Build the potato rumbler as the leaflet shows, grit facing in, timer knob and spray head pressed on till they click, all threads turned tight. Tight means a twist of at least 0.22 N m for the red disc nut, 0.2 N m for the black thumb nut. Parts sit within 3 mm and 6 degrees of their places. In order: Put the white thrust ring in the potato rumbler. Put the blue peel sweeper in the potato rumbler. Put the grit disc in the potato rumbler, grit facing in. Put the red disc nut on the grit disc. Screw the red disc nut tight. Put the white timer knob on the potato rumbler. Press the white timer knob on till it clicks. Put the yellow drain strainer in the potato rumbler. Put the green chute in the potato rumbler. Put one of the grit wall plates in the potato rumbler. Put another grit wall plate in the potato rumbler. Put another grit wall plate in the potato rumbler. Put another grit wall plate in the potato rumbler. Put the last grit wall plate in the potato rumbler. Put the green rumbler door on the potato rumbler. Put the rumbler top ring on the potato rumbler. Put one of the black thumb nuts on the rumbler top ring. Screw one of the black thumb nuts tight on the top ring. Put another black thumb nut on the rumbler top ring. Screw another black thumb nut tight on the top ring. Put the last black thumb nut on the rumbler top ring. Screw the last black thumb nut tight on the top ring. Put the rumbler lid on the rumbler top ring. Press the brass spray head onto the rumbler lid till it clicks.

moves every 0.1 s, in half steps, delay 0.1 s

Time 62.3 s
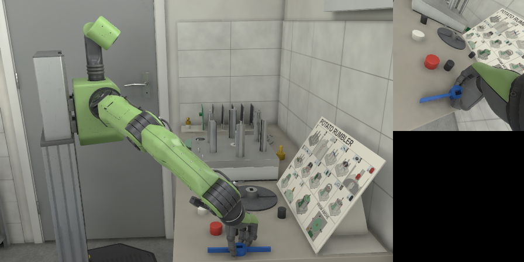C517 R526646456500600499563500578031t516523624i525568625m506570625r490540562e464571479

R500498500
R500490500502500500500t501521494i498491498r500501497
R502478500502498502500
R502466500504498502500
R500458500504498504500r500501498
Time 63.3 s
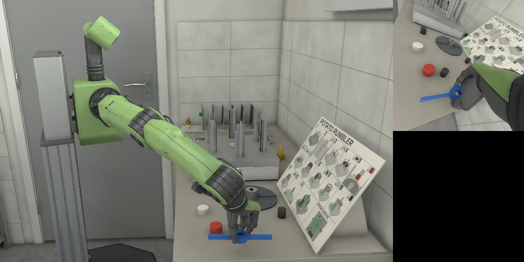C517 R526635455498600503561499579031t516523624i524568625m505570625r490542556e466569481

R510494522502492500500
R523486546504486500500
R539474575506476500500
R545466597506468498500
R545460609506464498500
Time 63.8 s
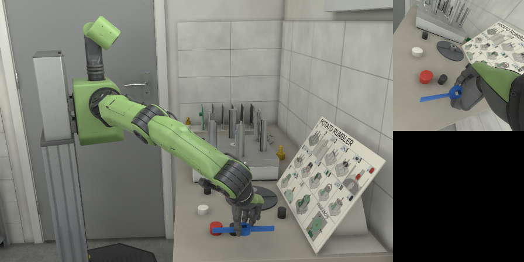C517 R530633464497600505553497585031t516523624i524568625m505570625r490543556e469566483

R539458611504462498500t500522494i498489497m501488496
R533456612502460496500t501523493m501487495
R529456612500456496500t501525493i498488497
R523454612498454494500t502528491i498487496m500485494
R517452612498452492500
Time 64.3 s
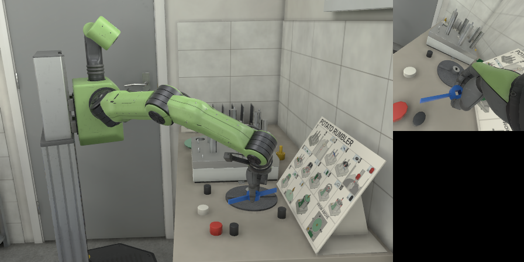C517 R541621496498600506515495599031t515523624i524568625m506570625r490543556e480551495

R512452614496450492500t502529491i498486496
R505454612496448490500
R499462592496456492500
R497474566496468494500
R496486534498482498500
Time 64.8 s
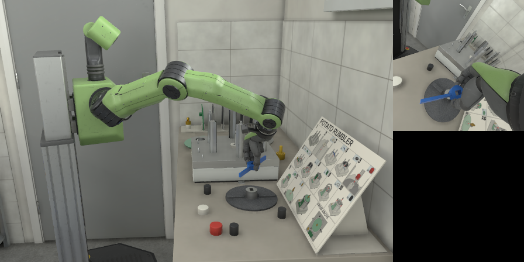C517 R543610522503600501473500596031t515523624i524568625m506570625r490543556e486538508

hold
R498500500502500500500
hold
hold
R500498500
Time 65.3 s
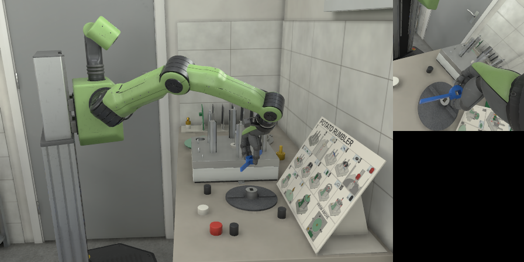C517 R543609525504600501468500595031t515523624i524568625m506570625r490543556e486537509

R500490500e500492500
R500476500e500478500
R500460500e500464500
R498448500e498456500
R498450500e500454500
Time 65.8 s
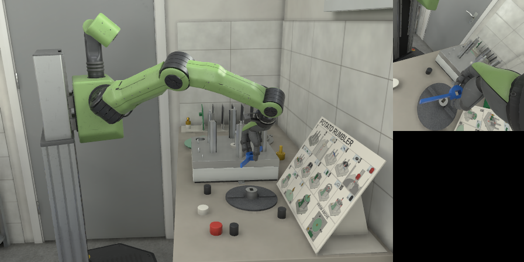C517 R543603525504600502469500595031t515523624i524568625m506570625r490543556e485531509

R500450500e500452500
R500454502e500454500
R500454502t503529490e500456500
R498458500e500458500
R500462500e502458500
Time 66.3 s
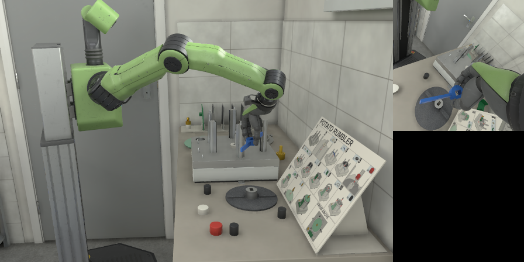C517 R543590525504600502469500595031t515523624i524568625m506570625r490543556e485519509

R500472500e502464500
Re502480500
hold
hold
hold
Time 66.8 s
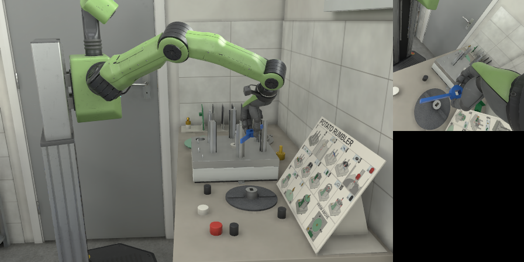C517 R543586525504600501469500595031t515523624i524568625m506570625r490543556e486515509

hold
B500500501
B500500509
B500500523
B500500541
R500498506t504529491m499484494 B500500556
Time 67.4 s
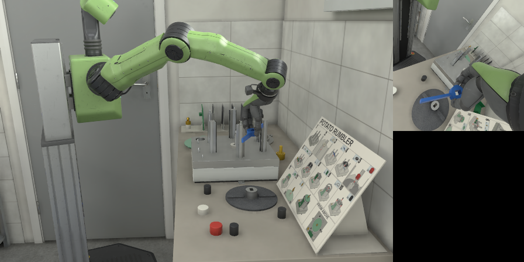C517 R545586531504600502465500594031t515523624i524568625m506570625r490543556e490515514

B500500566
R500500504 B500500571
R500500502t502522494i498490497m501488496r500501500 B500500572
Rt501521494m501489496 B500500568
B500500560
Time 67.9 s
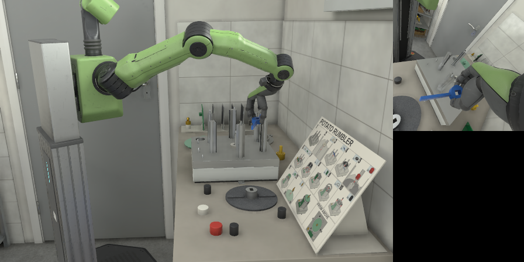C517 R554586571504600503443500582031t517523624i524568625m506570625r490543556e505514541

B499500548
B499500533
R500498496 B500500515
R500498494
hold
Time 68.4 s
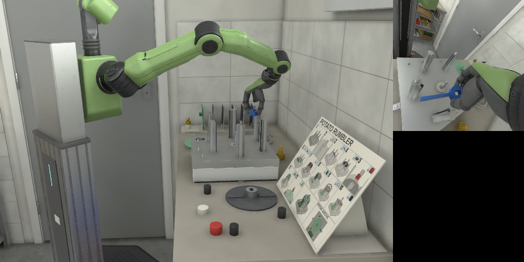C517 R555586592503600503433500574031t516523624i524568625m506570625r490544556e509514554

hold
hold
Rt500521495
hold
R500500500
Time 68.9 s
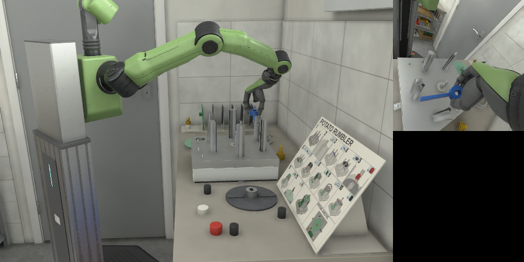C517 R555586591503600503433500574031t516523624i524568625m506570625r490544556e509515553

hold
hold
R486506514498492500500
R470516530496484502500
R455530545494478502500
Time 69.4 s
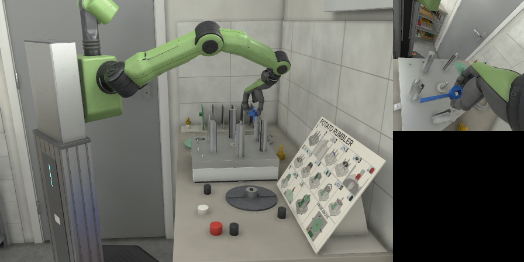C517 R552587594503600502429500571031t515522625i524568625m506570625r490544556e509514555

R445538549494478502500
R448536537496482502500
R462530521498488502500t501525493i498489497m500488495
R472524508500492502500t502527492i498488497m500486495
R478522504
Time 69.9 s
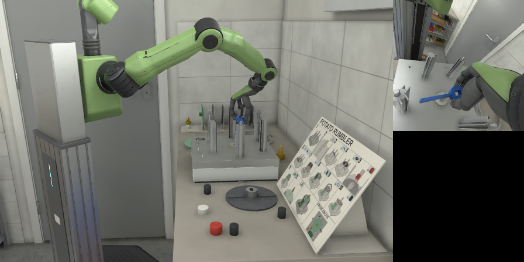C517 R541596602501600499420501560031t515522624i524568625m506569625r490544556e509512561

R482516502502498502500
R486512500502498502500
hold
R498502500
hold
